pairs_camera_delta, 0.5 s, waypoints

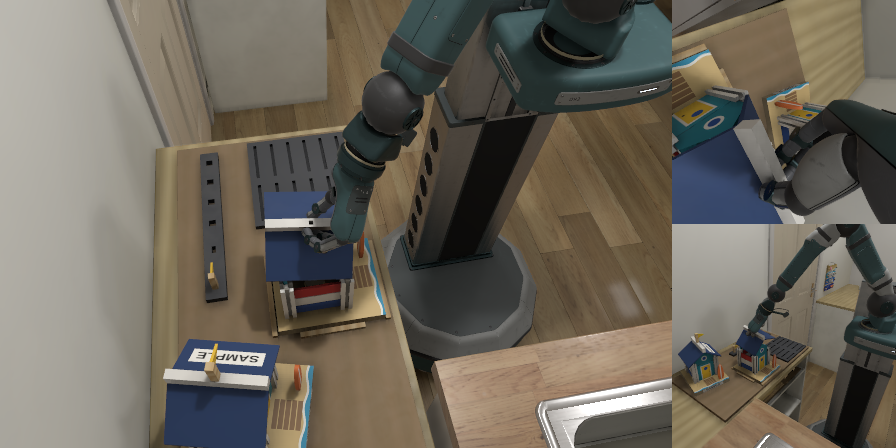R -31 5 782, -60 20 78, 9 98 -18, 10, tips 15 29 125, 21 56 126, 4 53 125. Base. Camera 1741, 1 -56 -83

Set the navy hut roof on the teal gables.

position x=-1 y=+9 z=+11 rotation rx=+6.8 ry=+1.6 rz=-5.8 grip=-10 thumb thumb_x=-1 thumb_y=+5 thumb_z=-1 index index_x=+0 index_y=-2 index_z=-1 middle middle_x=+0 middle_y=-3 middle_z=-2 | base forward=+0 left=+0 turn_left=+0.0
